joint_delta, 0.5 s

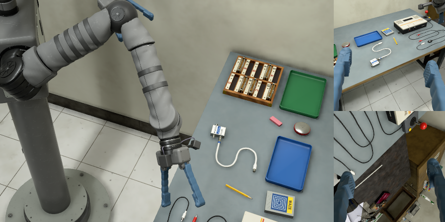R joints 120 -10 130 107 8 8 -65, 466 -651 1023, 6 -75 -66, 59 -50 63, 124. L joints 71 49 -57 143 73 -62 -136, 437 -9 1185, 50 -79 -34, -87 -45 -22, 124. Camera 243 -1366 2241, 15 66 -74, 98 -21 2

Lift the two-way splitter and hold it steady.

R406487533222640846269500 L500500500500500501499500
